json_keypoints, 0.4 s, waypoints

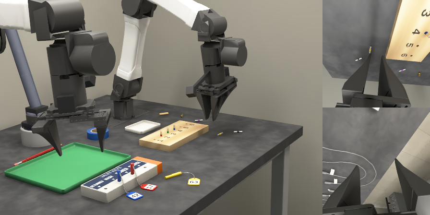R 444 -286 156, 10 -3 -99, 80 60 7, 75. L 390 278 61, 2 20 -98, -100 10 0, 22. Camera 1117 -959 495, -56 78 -27, 81 58 -3
{"right": {"points": [431.7, -282.4, 275.2, 406.2, -314.1, 152.7, 482.2, -257.4, 159.1]}, "left": {"points": [387.7, 254.1, 178.1, 369.2, 280.3, 60.6, 410.6, 276.1, 60.5]}}

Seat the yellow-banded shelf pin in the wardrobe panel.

{"right": {"points": [431.7, -282.3, 274.9, 406.2, -313.9, 152.5, 482.1, -257.2, 158.8]}, "left": {"points": [395.2, 231.2, 157.6, 378.4, 285.8, 50.0, 419.8, 282.0, 49.7]}}
